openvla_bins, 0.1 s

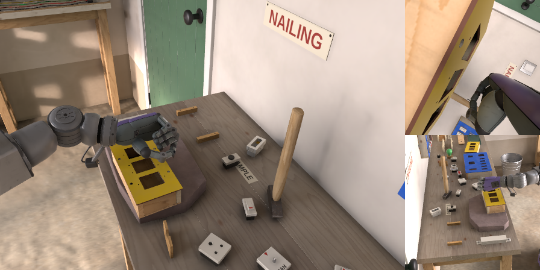R -54 43 696, 81 53 -24, 53 -51 68, 0, tips 18 43 103, 20 52 102, 7 35 80, -8 30 72, -18 31 65. Base. Camera 601, 3 -79 -62

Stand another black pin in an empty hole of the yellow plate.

125 132 130 127 128 127 0 128 128 128 128 128 128 128 128 128 128 128 128 128 128 128 128 128 128
